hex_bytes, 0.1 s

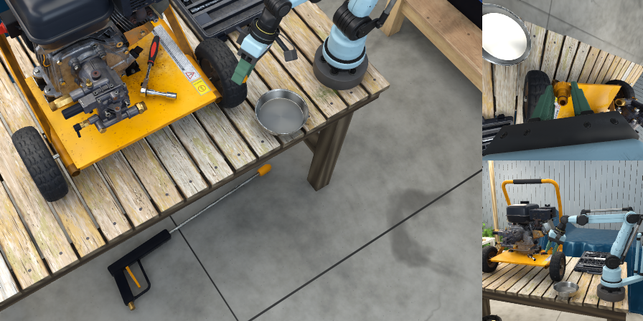R 39 1223 915, -35 90 -25, -43 -39 -81, 33. Camera 1459, 3 88 48, 100 -3 0

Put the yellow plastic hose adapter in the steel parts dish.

8F570984A94389E816FF0
